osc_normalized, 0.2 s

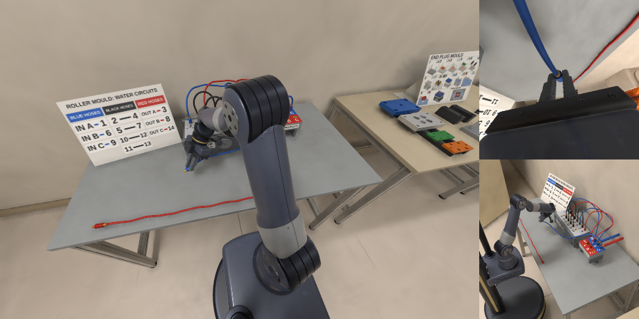R 452 263 889, -28 49 -82, -87 -49 1, 15. Base. Head -11 50. Camera 16 139 1425, 62 -13 -77, -20 -98 0

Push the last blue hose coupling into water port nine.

[0.007, -0.001, 0.200, -0.147, -0.093, 0.132, 1.00, 0.000, 0.000, 0.000, 0.000, 0.000]
